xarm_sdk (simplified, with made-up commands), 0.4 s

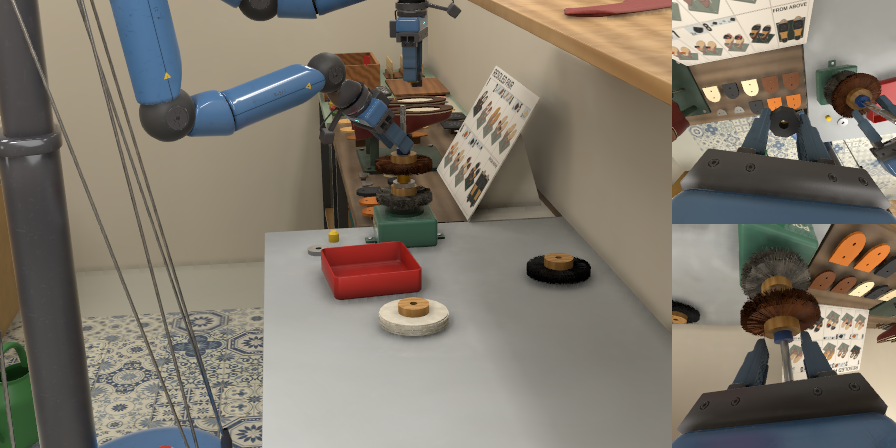R 585 -89 208, 69 17 -71, -24 97 0, 46. L 680 77 312, 0 0 -100, -54 -84 0, 38. Base. Camera -56 -1913 682, 25 91 -32, 96 -28 -4
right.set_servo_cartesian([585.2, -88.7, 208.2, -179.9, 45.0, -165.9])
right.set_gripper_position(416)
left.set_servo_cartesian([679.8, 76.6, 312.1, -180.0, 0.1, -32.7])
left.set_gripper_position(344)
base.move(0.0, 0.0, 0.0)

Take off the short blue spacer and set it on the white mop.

right.set_servo_cartesian([599.9, -84.8, 202.9, -180.0, 45.1, -165.9])
left.set_servo_cartesian([679.4, 76.5, 312.5, -180.0, 0.1, -32.7])
left.set_gripper_position(258)
base.move(0.0, 0.1, 0.0)
